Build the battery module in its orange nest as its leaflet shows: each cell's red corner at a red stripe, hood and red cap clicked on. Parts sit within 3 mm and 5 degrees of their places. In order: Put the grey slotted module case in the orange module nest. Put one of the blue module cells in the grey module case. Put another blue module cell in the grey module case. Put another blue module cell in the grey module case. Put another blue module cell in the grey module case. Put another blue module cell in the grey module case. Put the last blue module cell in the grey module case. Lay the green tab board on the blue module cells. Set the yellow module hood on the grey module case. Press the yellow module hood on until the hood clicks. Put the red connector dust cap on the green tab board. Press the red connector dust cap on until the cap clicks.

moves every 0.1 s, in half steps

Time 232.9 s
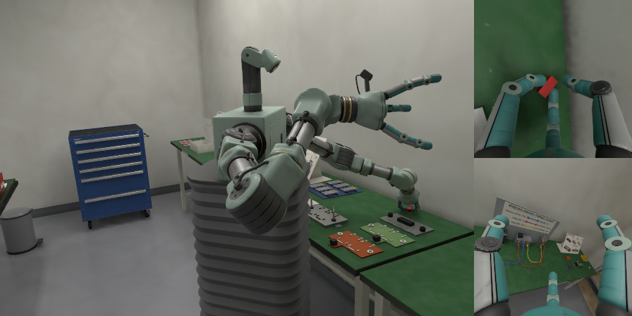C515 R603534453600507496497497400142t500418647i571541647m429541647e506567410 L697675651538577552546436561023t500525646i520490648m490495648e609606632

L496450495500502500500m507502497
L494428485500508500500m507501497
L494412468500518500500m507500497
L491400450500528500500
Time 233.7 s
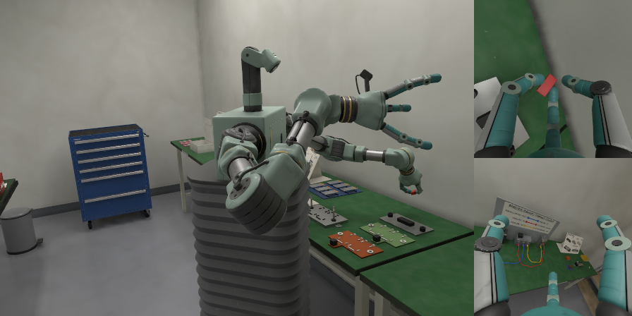C515 R603534453600507496497497400142t500418647i571541647m429541647e506567410 L696648638551576540560435547022t500525646i522489649m494496646e604600648

L472386444500546500500
L470386449500546500500
L468394456500544500500
L469404465500538500500
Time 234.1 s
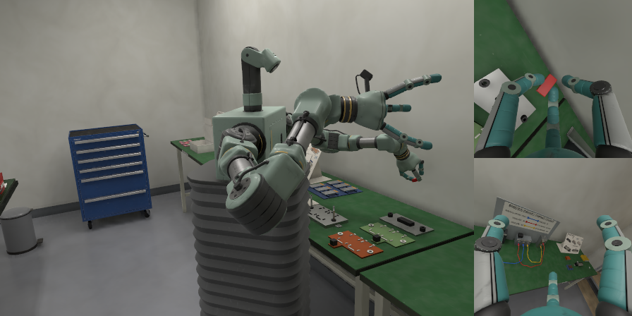C515 R603534453600507496497497400142t500418647i571541647m429541647e506567410 L691630629559576526570435531022t500525646i522489649m494496646e601592657

L471422475498532501500
L476440483498524501500
L483460489500516500500
L491476493500510500500
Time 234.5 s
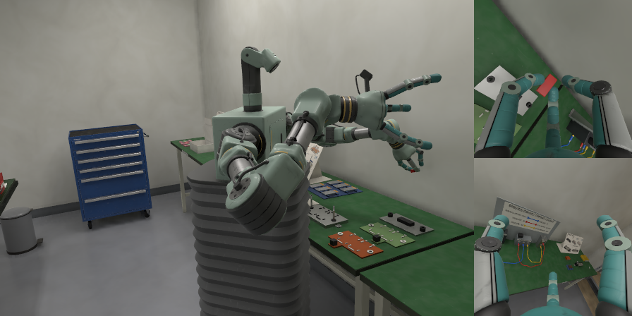C515 R603534453600507496497497400142t500418647i571541647m429541647e506567410 L688619625563576516574435520022t500525646i522489649m494496646e599587662

hold
hold
L498498501
hold
L496498501
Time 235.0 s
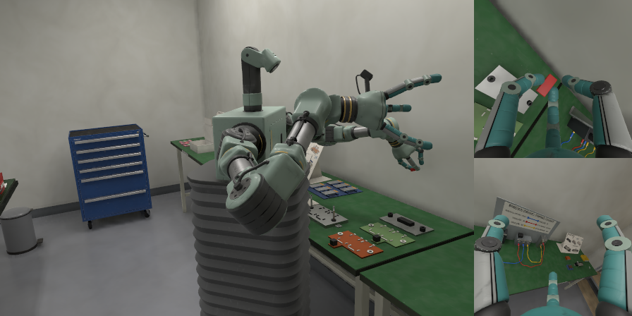C515 R603534453600507496497497400142t500418647i571541647m429541647e506567410 L687618624563576515574435518022t500525646i522489649m494496646e599586662

B498502501
B495505503
B490510505
B486514507
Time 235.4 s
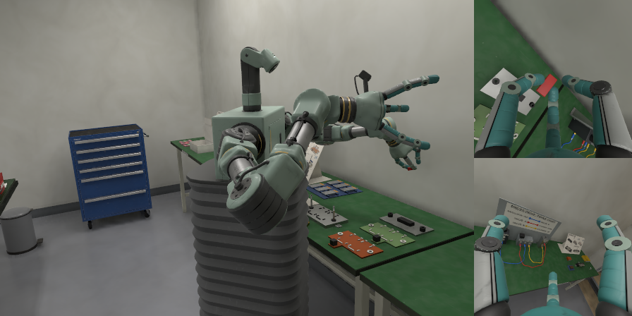C515 R603535456600507498498497400142t500418647i571541647m429541647e506567412 L685618629563576516574435519022t500525646i522489649m494496646e597586666

B482518509
B478521511
B474525513
B471529514
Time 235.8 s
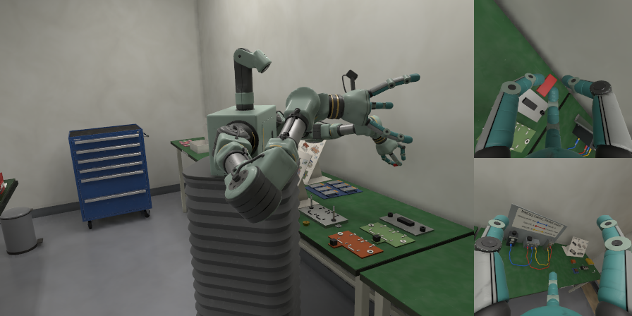C515 R600534473600507501501497400142t500418647i571541647m429541647e505567424 L676618648562576518573435521022t500525646i522489649m494496646e588586680

B468532516
B465535518
B461538520
B458541521
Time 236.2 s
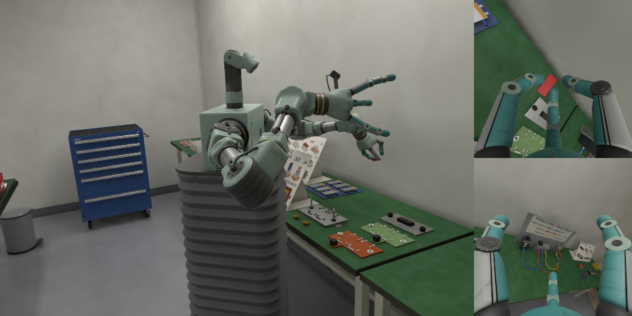C515 R595534498600507506507497400142t500418647i571541647m429541647e503567443 L662618677561576521572435525022t500525646i522489649m494496646e572586703

B456543522
B454545523
B451547524
B449549525
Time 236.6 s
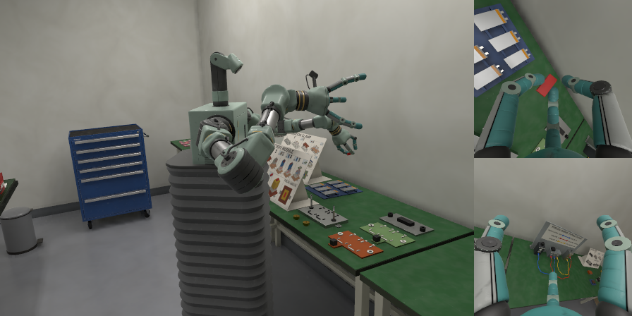C515 R588534526599507512513497401142t500418647i571541647m429541647e499567468 L644618708560576525570435530022t500525646i522489649m494496646e550586732

B448550526
B447551527
B446552527
B446553527
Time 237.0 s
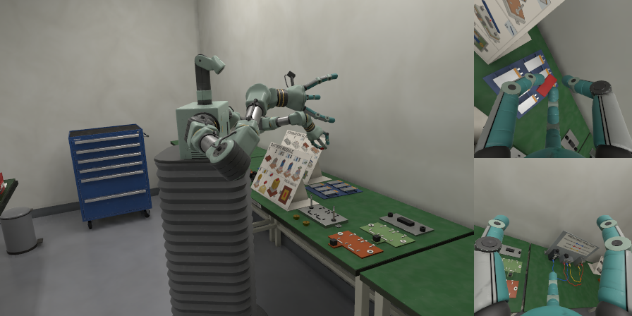C515 R574534565598507521521497402142t500418647i571541647m429541647e492567495 L614618752557576530568435536022t500525646i522489649m494496646e523586763

B446553527
B445552527
B446552527
B447551527
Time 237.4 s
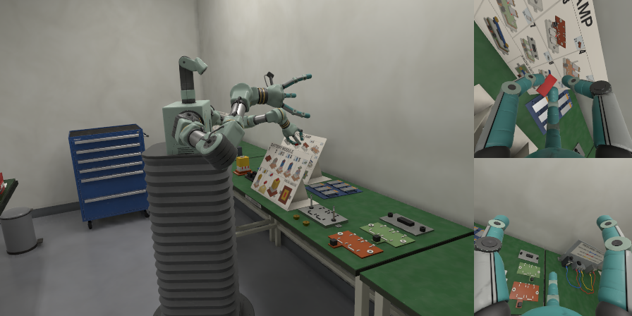C515 R559534600596507529529496404142t500418647i571541647m429541647e483567524 L584618789555576534564435541022t500525646i522489649m494496646e492586793

B448550526
B449549525
B451547524
B453545524
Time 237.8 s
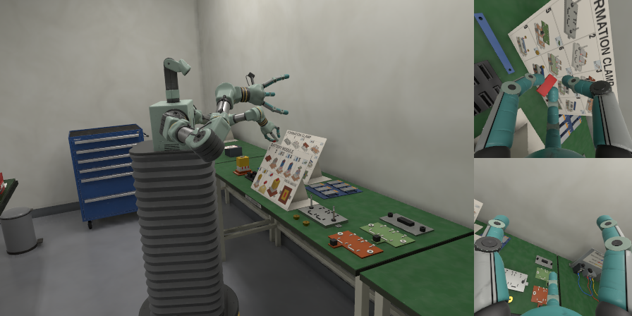C515 R542534630593507536536496407142t500418647i571541647m429541647e472567549 L553619821552576538561435546022t500525646i522489649m494496646e461586818

B456543523
B458541521
B461538519
B464535518
